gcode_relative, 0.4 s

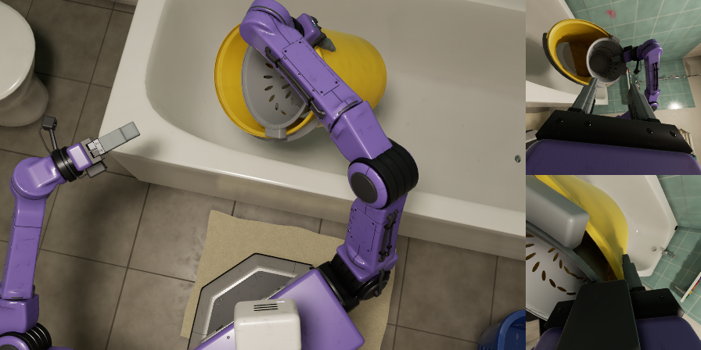R 497 -432 743, -18 -58 -79, -5 -80 60, 33. L 555 -7 760, -5 -100 -6, -35 -4 94, 55. Camera 168 -53 1715, 17 -13 -98, -55 -84 1

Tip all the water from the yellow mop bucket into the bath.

T1 G91 G1 X-24.1 Y-65.3 Z-55.1 A-1.8 B0.4 C-3.6 S0.0
T2 G91 G1 X0.1 Y-0.1 Z-0.4
